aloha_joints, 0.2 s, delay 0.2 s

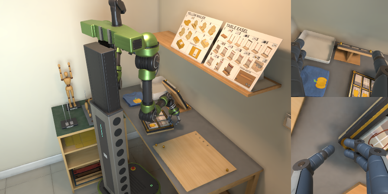R joints -25 -8 95 -40 -86 -88, 404 -145 67, 0 0 -100, -44 90 0, 17, tips 0 -18 146, 12 17 146, -12 16 145. L joints 44 8 140 86 -112 83, 474 324 516, 82 -18 -55, -14 -98 11, 126, tips 0 75 145, 12 -74 147, -12 -74 147. Torso joints 746. Base. Camera -790 -1274 1268, 54 67 -50, 77 -64 -3
[0.765, 0.145, 2.435, 1.506, -1.957, 1.452, 1.00, 0.000, 0.075, 0.145, 0.012, -0.074, 0.147, -0.012, -0.074, 0.147, -0.442, -0.147, 1.650, -0.698, -1.505, -1.537, 0.13, 0.000, -0.018, 0.146, 0.012, 0.017, 0.146, -0.012, 0.016, 0.145, 0.746, 0.000, 0.000, 0.000]

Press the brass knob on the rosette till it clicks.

[0.755, 0.149, 2.431, 1.498, -1.954, 1.454, 1.00, 0.000, 0.075, 0.145, 0.012, -0.074, 0.147, -0.012, -0.074, 0.147, -0.439, -0.133, 1.581, -0.701, -1.463, -1.507, 0.14, 0.000, -0.018, 0.146, 0.012, 0.017, 0.147, -0.012, 0.018, 0.148, 0.745, 0.000, 0.000, 0.000]
